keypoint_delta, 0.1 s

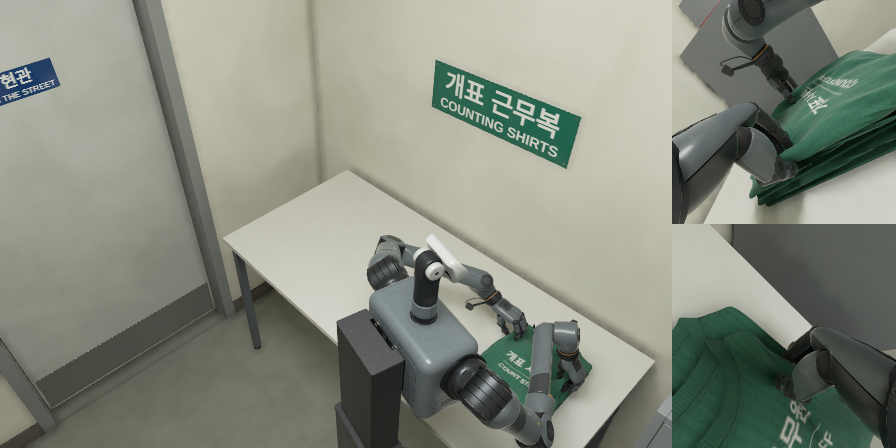R 685 1611 1051, -27 94 23, 67 35 -66, 4, tips 17 40 121, 25 59 124, 6 61 124, -14 59 122. L 569 1606 1225, 28 92 -26, -67 39 63, 17, tips 16 -23 124, 24 -58 125, 6 -57 126, -13 -54 122. Base. Camera 1668, -2 65 76, 100 4 0

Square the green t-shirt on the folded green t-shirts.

R500502501501501497495498503t503521491i499486495m500493497r500497499 L500503500513493487489506510t500498500i499507500m500507499r501506499 B500500500
